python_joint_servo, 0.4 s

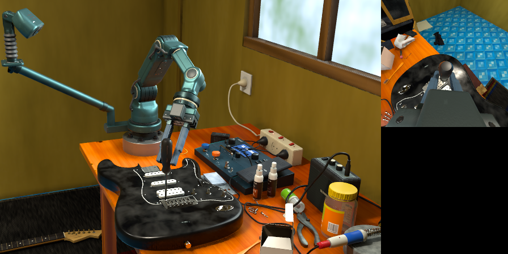R joints -8 35 85 -52 45 87, 455 -92 881, 48 -49 -73, -72 -70 0, 26. Camera 1474 -485 1359, -86 38 -34, 40 92 3
arm.servo_j([-0.138, 0.609, 1.481, -0.909, 0.777, 1.523])
arm.gripper.move(0.026)

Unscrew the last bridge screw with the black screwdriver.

arm.servo_j([0.039, 0.446, 1.753, -0.720, 0.294, 0.914])
arm.gripper.move(0.000)
